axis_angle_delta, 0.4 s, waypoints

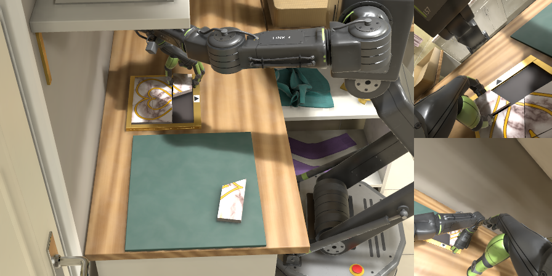R 425 18 367, 0 0 -100, 100 0 0, 96, tips 15 -12 123, 21 106 124, 4 106 125, -13 107 122, -28 104 102. L 491 18 29, 7 2 -100, 99 13 7, 49, tips 15 -14 124, 23 -78 125, 6 -78 125, -10 -43 56, -22 -42 51. Base. Camera 288 1382 1085, 7 -73 -68, -100 -9 -1

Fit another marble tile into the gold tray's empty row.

right position: 0.0 0.1 0.0
left position: 0.0 0.0 -0.1; rotation: 0.87 0.43 -0.23 0.5; gripper: 5.1; thumb: 0.0 0.2 0.0; index: 0.0 -0.2 0.0; middle: 0.0 -0.2 0.0; ring: 0.0 0.1 0.0; little: 0.1 0.0 0.0
base: 0.0 0.0 0.0
